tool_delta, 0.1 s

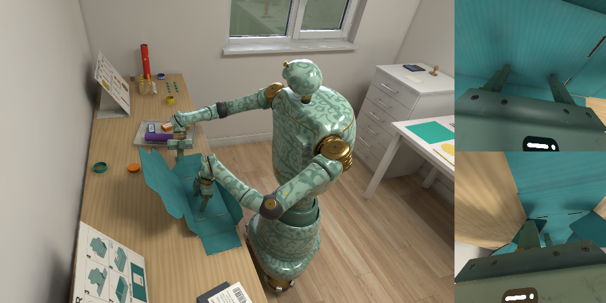R -164 919 1041, 8 83 -56, 94 12 32, 0. L -61 956 846, -20 98 -7, 33 0 -94, 79. Base. Camera 972, 4 62 78, 100 -6 0

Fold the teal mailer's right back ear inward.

R464512511513519493500 L503501509500501500501 B500500500
